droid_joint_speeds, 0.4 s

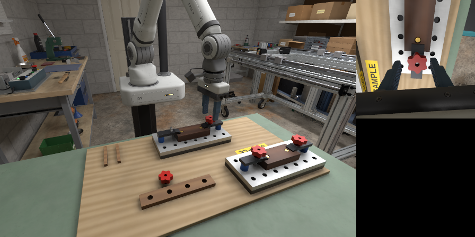R joints -20 30 110 0 40 99, 527 172 117, -1 0 -100, -98 -19 1, 50. Torso joints 577. Base. Camera 1048 -112 404, -84 26 -47, 30 95 -1

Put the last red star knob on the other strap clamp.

[0.40, 0.11, -0.31, -0.02, 0.19, -1.61, 0.55, 0.000, 0.000, 0.000, 0.000]
